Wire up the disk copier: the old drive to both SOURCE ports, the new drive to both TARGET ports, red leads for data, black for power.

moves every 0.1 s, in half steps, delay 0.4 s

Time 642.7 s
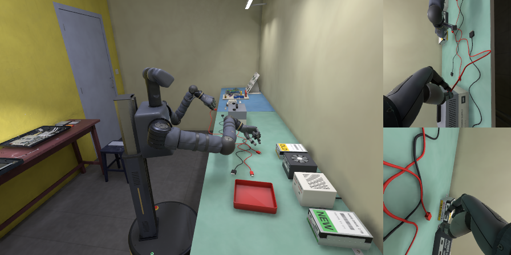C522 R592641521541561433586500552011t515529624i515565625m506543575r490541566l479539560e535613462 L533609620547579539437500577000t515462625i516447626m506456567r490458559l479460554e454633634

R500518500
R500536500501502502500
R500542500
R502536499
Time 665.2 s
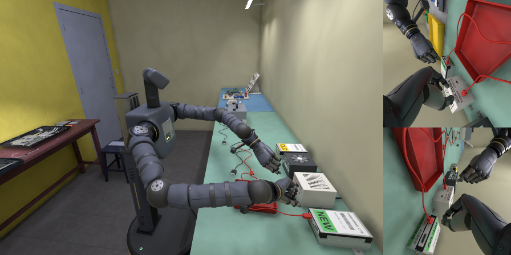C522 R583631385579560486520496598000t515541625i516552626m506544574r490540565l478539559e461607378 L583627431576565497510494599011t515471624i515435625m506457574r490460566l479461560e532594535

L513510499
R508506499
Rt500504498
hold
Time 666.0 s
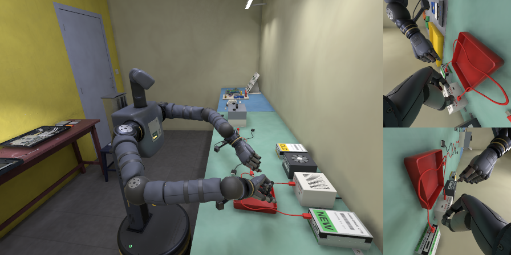C522 R567630390580559486520496598000t515541624i517553626m506544568r490541561l479540555e448607381 L567626435576565497510494599011t515471624i515435625m506457574r490460566l479461560e519594538

hold
R500500511500506500500t501503499i501498499 L502500525500494500500
R501502523500512500500t500497500i500504500m500500502r500500502l500500502 L505504552500486500500
R501504539500518500500t500490500i499512501m500500505r500499503 L508506581499480498500
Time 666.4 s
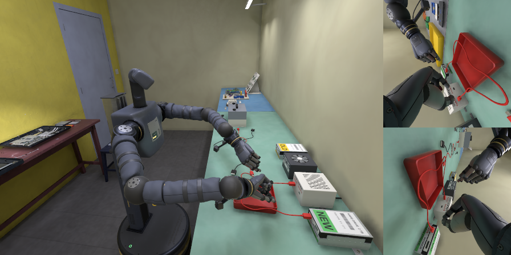C522 R566630390580559486520496598000t515541624i516552626m506544568r490541561l479540555e447607381 L566626435576565496510494599011t515471624i515435625m506457574r490460566l479461560e519594538

R503502547499522503500t500488500i498519502m500500506r500498503 L509506598499476498500
R503502553499526503500t500491500i498515500r500499503l500500502 L511508608500472500500
R503504558500526500500i499509499 L511510608500472500500e507502577
R502506560502526499500i500501497 L511510608499472498500
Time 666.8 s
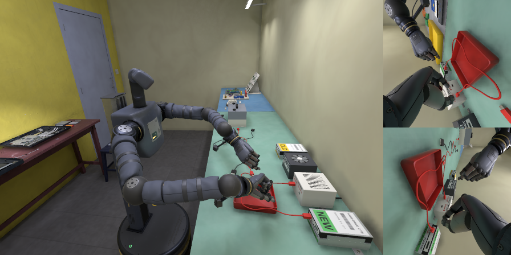C522 R566630392579559483524496597000t515539624i517551625m506544569r490541561l479540555e446607380 L567626440576564500505494600011t515471624i515435625m506457574r490460566l479461560e520594542

R502506560501528502500r500501501l500499501e520484507 L512508610501472497500
R504504559501528502500l500499501 L510508611502472499500
R505502559500530500500 L510508611500472500500
R504504555500530500500t500501500 L511508608500470500500
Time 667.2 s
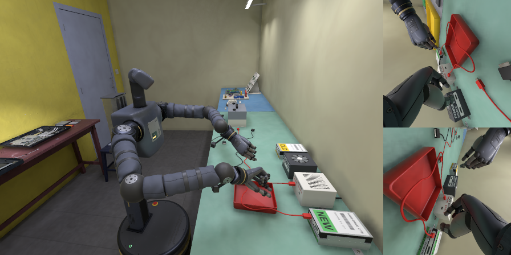C522 R567631402574559468541497591011t515528624i515565627m506544574r490539565l479540558e445603379 L569628463576564514486495599011t515471624i515435625m506457574r490460566l479461560e522596559

R506504554500530500500 L513508607500470500500
R506504554500530500500 L511508608502472499500e484498564
R505504557500528500500 L512510610501472497500e480496565
R505504559500528500500 L512510610499472498500
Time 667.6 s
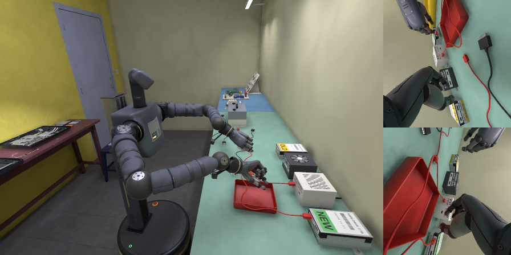C522 R567633415565560454559497581011t515528624i516565625m506544574r490540566l478539559e451603382 L571629488572563529466495594011t515471624i515435625m506457574r490460566l479461560e521598576

R505506557501528502500 L511508608500472500500
R505506557501528502500 L511508608500472500500
R505504557500528500500 L514508609499472498500
R505506557498530501500 L512508610501472497500e469496555
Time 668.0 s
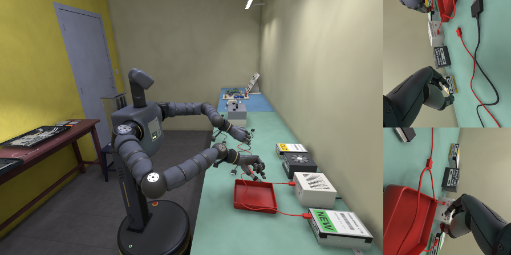C522 R568634428552560440577497564010t515529624i516565625m506544574r490540566l478539559e464610393 L574632515564562546444496583011t515471624i515435625m506457574r490460566l479461560e516599594

R505506557499528503500 L512508610502472499500e469492550
R505504557501528502500 L514508609500472500500e467496549
R506504554500528500500 L512510610500472500500e467494545
R505506552498528501500 L512508610499472498500
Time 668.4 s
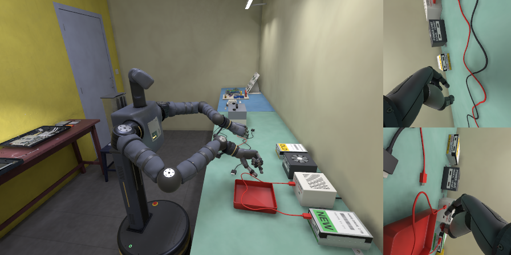C522 R568635440538561431589497546010t515529624i516565625m506544574r490540566l478539559e476613406 L576633539553562557428497570011t515471624i515435625m506457574r490460566l479461560e509599607

R504508550498526501500 L514508609499472498500
R504508546500524500500 L513508607500472500500
R504510540501524502500 L512510604502472499500
R504510535501522502500e518488564 L511512597501472497500
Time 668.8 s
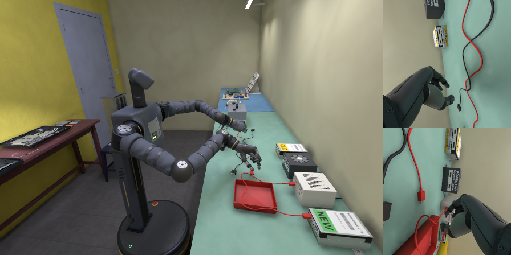C522 R569636451522561424597498526010t515529624i516565625m506544574r490540566l478539559e485614423 L579635564540562567415498553011t515471624i515435625m506457574r490460566l479461560e502598617

R503512533500520500500e516482558 L512514590499472498500
R504514529500518500500e515482555 L511516582499474498500
R504514524500518500500e508486549 L509518572499476498500
R503510518500514500500e506488541 L508516560502480499500
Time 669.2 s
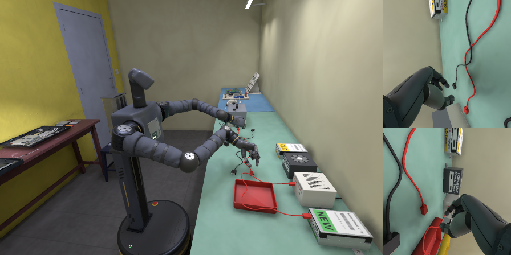C522 R569638460508561421600499510010t515529624i516565625m506544574r490540566l478539559e489614435 L581637585528562574407498536011t515471624i515435625m506457574r490460566l479461560e497598622

R501508513500510500500e504490529 L506510545502484499500
R500504504e501496513 L501506523500490500500
Re502496504
hold
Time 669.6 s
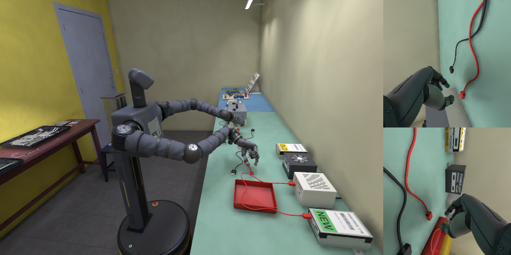C522 R570641466496561421600500495010t515529624i516565625m506544574r490540566l478539559e492610447 L582641603513562577402500517011t515471624i515435625m506457574r490460566l479461560e494598625

hold
hold
hold
R498518501e501502502 L502516499
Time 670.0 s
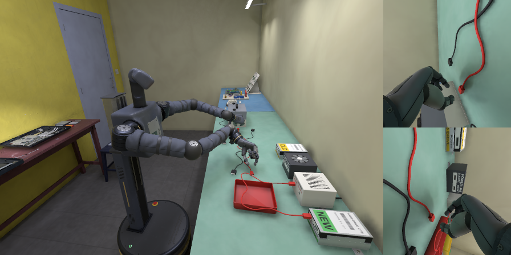C522 R570642468493561421600500490010t515529624i516565625m506544574r490540566l478539559e493609451 L583643610507562578400500509011t515471624i515435625m506457574r490460566l479461560e494599625

R498536501501500502500e502500504 L502534499
R501542502 L502542499502502499500
R501538502 L500538500
R498534501 L500530500
R498524501 L500522500
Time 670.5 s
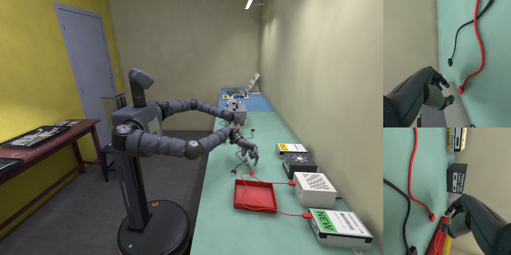C522 R570643468493561421600500490010t515529624i516565625m506544574r490540566l478539559e493609451 L583644609507562578400500509011t515471624i515435625m506457574r490460566l479461560e494599625

R500512500
hold
Lt501500500
Rt500503500i500498500 L500502500t501496500i501504500
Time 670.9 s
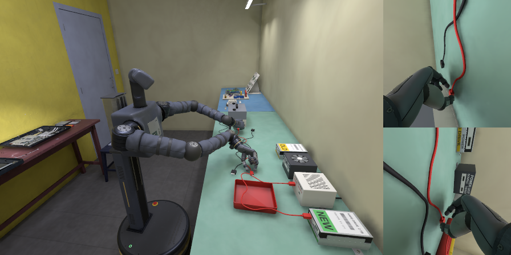C522 R570652468492561421600501491010t515529624i516565625m506544574r490540566l478539559e492611452 L583652609508561579401500510011t515471624i515435625m506457574r490460566l479461560e495602624

Rt500504500i500497500 Lt501495500i501505500
Ri500496500 Li501506500
Rt501504500i501495500 Lt501495500i501507500
Rt501504500i501495500 Lt500496500i501507500
Ri501494500 Lt500496500i501508499
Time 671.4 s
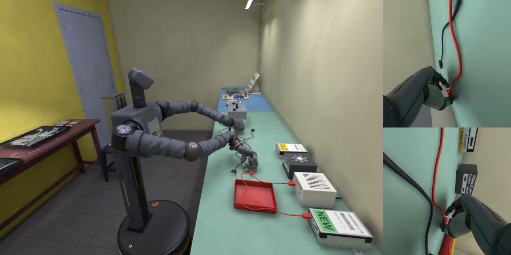C522 R570653468492561421600500490010t514529624i515565625m506544574r490540566l478539559e492612453 L583653609508561579401500510010t514471624i515435626m506457574r490460566l479461560e495603623

Rt500504500i501493499 Lt500495500i501509499
Rt500504500i501492499 Lt500495500i501509499
Rt500504500i501492499 Lt500495500
Rt500504500 Lt500499499
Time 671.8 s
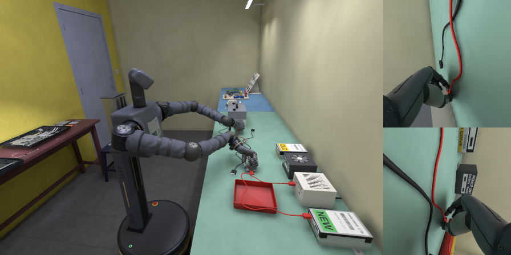C522 R570653468493561421600500491004t515534624i515562626m506544574r490540566l478539559e492612453 L583653609508561579401500510003t515465624i515439627m506457574r490460566l479461560e495602623

Rt500504500i501492499 Lt501492498i502512497m500500499r500500499l500500499
Rt500502499i501494498 Lt501489496i503515495m500500497r500500497l500500497
Rt501508497i502488496m500500498r500500498l500500499 Ll501500497
Rt501511496i502486495m500500497r500500497l501500497 Lm500500497r500500497
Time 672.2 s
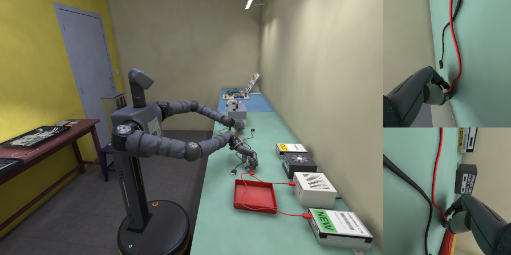C522 R570653468493561421600500491000t515538624i516558626m506544574r490540566l478539559e492612453 L584653609508561579401501510000t515461625i516443627m506457574r490460566l479461560e495602623

Ri502488496m500500497 Lm500500497r500500497l501499497
Rm500500497r500500497 L498506501m500500497
Rm500500497r500500497l501501498 Lm500500497r500500497
Rm500500497l500500498 Lm500500497r500500497l500500498
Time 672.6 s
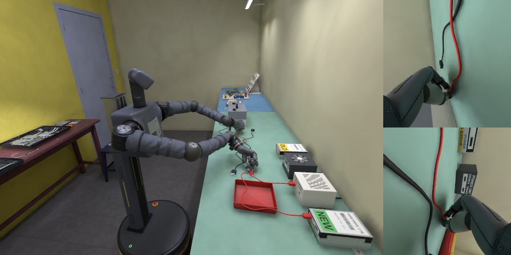C522 R570653468493561421600500491000t515538625i516554626m506544574r490540566l478539559e492612453 L584653609509561579401501510000t515461625i517445627m506457572r490460564l479461557e495602623

Rm500500497r499500497l500500498
Rm500500497l500500498 Lm500500497r500499497l500500498
Rm500500497r500500497l500501498
hold
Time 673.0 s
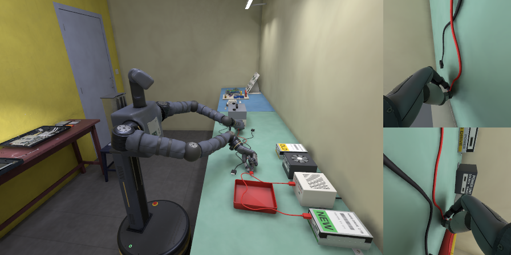C522 R570653468492561421600500491000t515537625i516552626m506544569r491540561l479540555e492612453 L584653609509561579401501510000t515460624i517445627m506457568r490460560l479460554e495602623

Rm500500497r500501498l500501498 Lm500499498r499499499l500499499
L498504501
R500496500 L498498501
R500486500m500501499r500501499l500501499 L498488501r500498499l500499499
R500474500t501512497i501491497 L500478500
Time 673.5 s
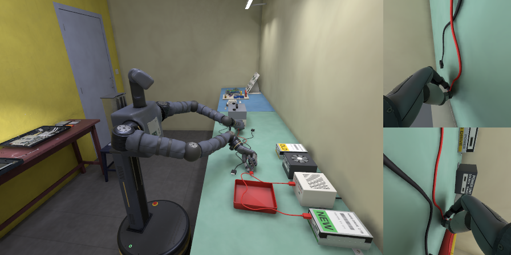C522 R570653468492561421600500491000t515537625i516552626m506544565r490540558l479540552e492612453 L584653609509561579401501510000t515460624i517445627m506456564r490459557l479460552e495602623

R497466499500498500500t501510498i501494498m500500501r500502500l500500501 L499466498t500492498i500511497m500500501r500499500l500499500
R495452493500490500500m500499503r500501502l501499502 L497448488500510500500t500494498i500509497m500500502r500501502l500501502
R495436487500482500500m500499504r500500503l501499503e506458443 L496432476500522500500m500500503r500501503l501501503e480470519
R491420480500476500500t501511497i501493498e504442427 L493416468500530500500m500500503r500501503e477466523
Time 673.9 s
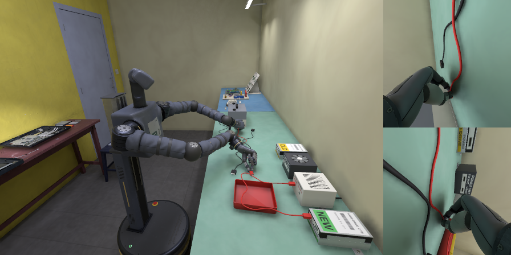C522 R570651468492561422600501491000t515537625i517552626m506545563r490541557l478541551e492612452 L583651610508561579401500510000t515461625i517445627m506455563r490457556l478459551e495602624

R490412476500472500500e497446421 L491410463500532500500m500501503l501501502e473470523
R489418474500468500500e488458420 L490418456500534500500e478476520
R488432472500466500500e480466417 L491434449498536501500
R489452468501468502500e475478421 L492454445498536501500
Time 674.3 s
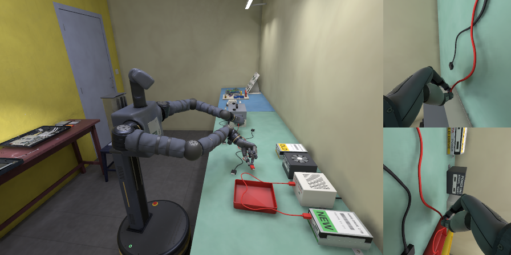C522 R569639467500561421600500500000t515537626i517552626m506544566r490542559l479541553e493606445 L583639606516561577402500521000t515464625i516448626m506456565r490458558l478459553e492598626

R489466463501468502500e470496424 L489470439500536500500
R487482460500466500500e463510422 L490484435500536500500
R485492459500466500500 L489492433500536500500
R485496459502468499500 L488494431500536500500
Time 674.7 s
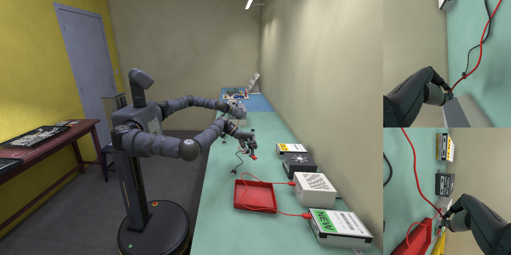C522 R567622460521561424596500527000t515537626i516552626m506544567r490542559l479541554e489595424 L582622594538562569413500549000t515464625i517448626m506457568r490458560l479460554e487592631

R486494458502468499500 L488496431498536501500
R486496458500466500500 L491494432498536501500
R486496458500466500500 L491494432500536500500
R486496456501466502500 L491494432500536500500
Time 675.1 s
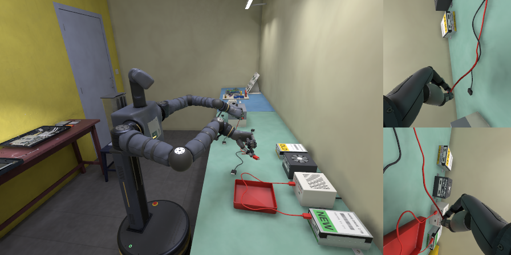C522 R565619453538561431588500548000t515538626i516552626m506544567r490542559l479541554e483597411 L580620581554561558427500568000t515464625i517448626m506457568r490458560l479460554e486591631

R486496456501466502500 L491496432498536501500
R486496458500468500500 L491496432498536501500
R486494458500468500500 L491494432500536500500
R488494457500466500500 L492494434500536500500
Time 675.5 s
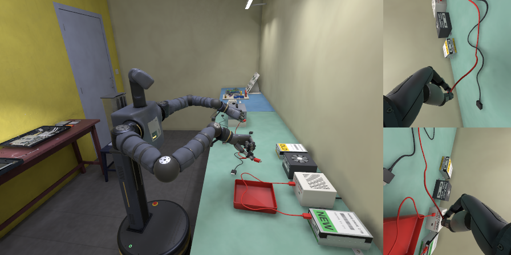C522 R563618445554561443573500569000t515538626i516552626m506544567r490542559l479541554e471597396 L579618565567562541448500585000t515464625i517448626m506457568r490458560l479460554e487591631

R488496455500466500500 L493494431498538501500
R488496455501466502500 L493494431498538501500e522492484
R490496456501466502500e460484478 L492494434500536500500e524490479
R490494461502468499500e467490484 L493496438500534500500e526492478
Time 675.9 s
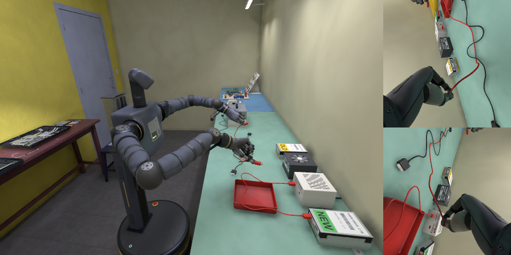C522 R560617436566562457554501584000t515538626i516552626m506544567r490542559l479541554e458596385 L577617550575562522473500596000t515464625i517448626m506457568r490458560l479460554e490592629

R490494465502472499500 L493496442500530500500
R493498473500478500500 L494496455497524499500
R495500483500484500500 L498498470497518499500
R497498493 L498500486
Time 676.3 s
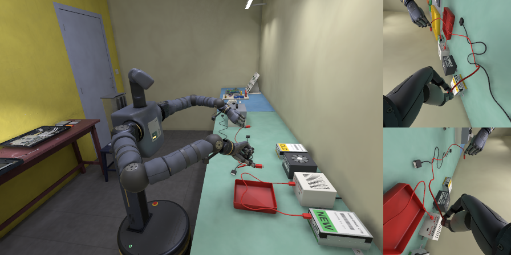C522 R558616427575562476531500595000t515538626i516552626m506544567r490542559l479541554e448593379 L575616534578562500500500600000t515464625i517448626m506457568r490458560l479460554e495590625

hold
hold
hold
hold
